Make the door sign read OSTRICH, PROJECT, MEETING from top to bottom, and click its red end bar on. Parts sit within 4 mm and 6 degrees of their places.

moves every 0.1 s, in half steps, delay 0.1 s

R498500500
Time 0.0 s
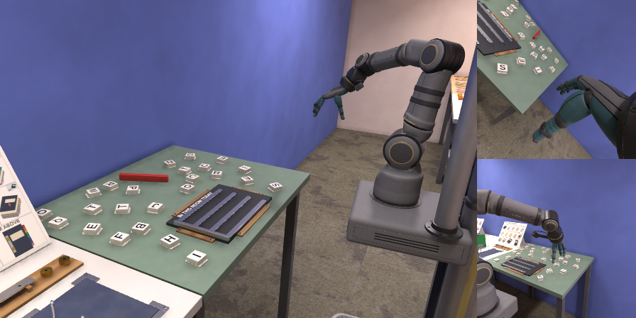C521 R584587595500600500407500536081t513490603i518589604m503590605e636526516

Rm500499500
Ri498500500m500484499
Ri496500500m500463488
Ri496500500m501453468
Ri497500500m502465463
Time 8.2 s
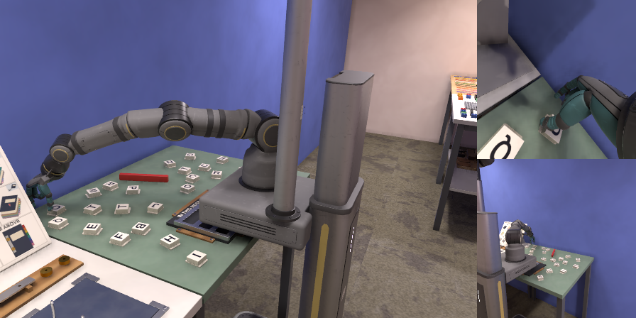C521 R358639502501600500405501532031t513510605i513569606m505536563e460571498

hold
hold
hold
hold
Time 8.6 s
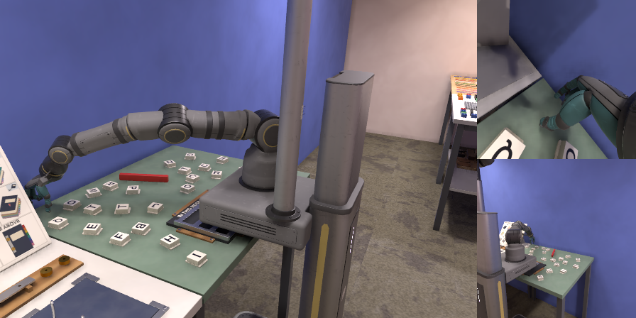C521 R358639502500600500405500532031t513510605i513569606m505536563e459572498

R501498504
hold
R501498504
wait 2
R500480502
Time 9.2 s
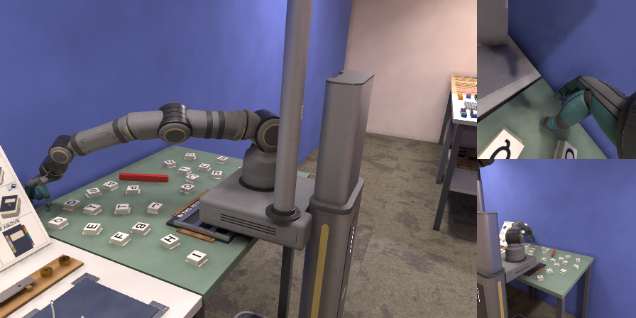C521 R358639502500600500405500532031t513510605i513569606m505536563e459572498

R503466505
R516462517
R535474535500498500500
R561496562
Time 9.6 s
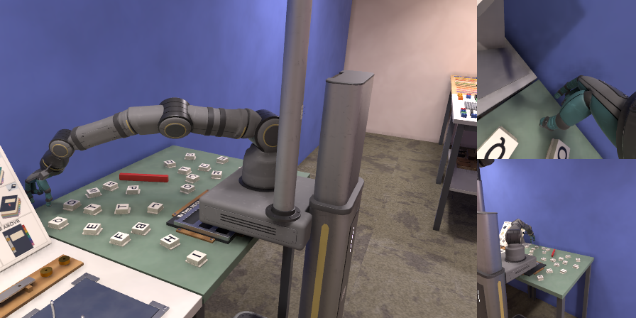C521 R359635503500600500405500532031t513510605i513569606m505536563e460568498

R582512580502496500500
R579526577
R562528558
R534522533
